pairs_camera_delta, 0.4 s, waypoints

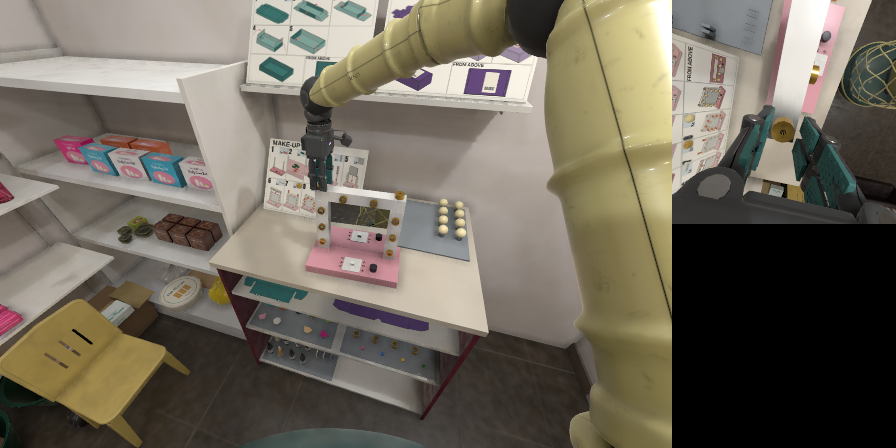R -43 -127 773, 0 78 63, -32 59 -74, 35. Base. Camera 677, 0 -78 -63

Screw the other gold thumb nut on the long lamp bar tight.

position x=+3 y=-1 z=+1 rotation rx=-0.1 ry=-40.3 rz=-32.2 grip=-1 | base forward=+0 left=+0 turn_left=+0.0
